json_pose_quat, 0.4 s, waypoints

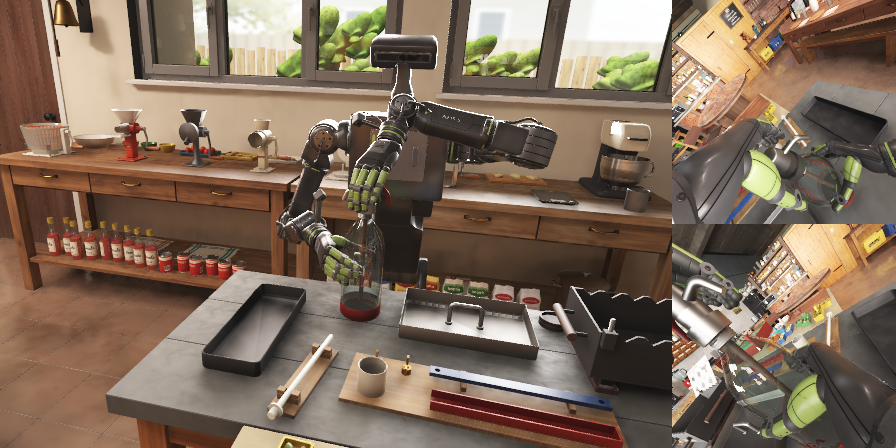R 446 -52 136, 21 96 -19, 98 -21 1, 93, tips 14 -9 123, 21 103 125, 4 96 126, -13 97 122, -28 98 106. L 445 -54 278, 6 -3 -100, -92 39 -7, 90, tips 15 5 125, 21 -99 125, 4 -99 126, -13 -100 122, -27 -99 105. Base. Camera 1381 24 540, -94 -14 -32, -16 99 4
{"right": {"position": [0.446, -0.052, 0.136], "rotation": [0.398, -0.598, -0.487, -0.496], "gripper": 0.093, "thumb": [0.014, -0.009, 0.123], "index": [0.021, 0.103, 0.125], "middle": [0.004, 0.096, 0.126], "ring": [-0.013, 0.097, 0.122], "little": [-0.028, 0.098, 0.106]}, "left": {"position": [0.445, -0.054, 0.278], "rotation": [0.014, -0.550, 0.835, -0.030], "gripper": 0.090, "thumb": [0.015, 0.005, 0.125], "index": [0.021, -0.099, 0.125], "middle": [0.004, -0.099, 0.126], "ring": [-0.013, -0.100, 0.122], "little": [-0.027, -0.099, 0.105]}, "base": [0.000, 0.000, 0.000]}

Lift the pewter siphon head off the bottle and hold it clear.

{"right": {"position": [0.446, -0.052, 0.135], "rotation": [0.397, -0.599, -0.488, -0.495], "gripper": 0.077, "thumb": [0.015, 0.034, 0.124], "index": [0.021, 0.080, 0.130], "middle": [0.003, 0.086, 0.126], "ring": [-0.012, 0.089, 0.123]}, "left": {"position": [0.444, -0.053, 0.269], "rotation": [-0.001, -0.550, 0.835, 0.002], "thumb": [0.015, 0.006, 0.124], "middle": [0.004, -0.099, 0.125], "ring": [-0.013, -0.099, 0.121], "little": [-0.028, -0.100, 0.105]}}
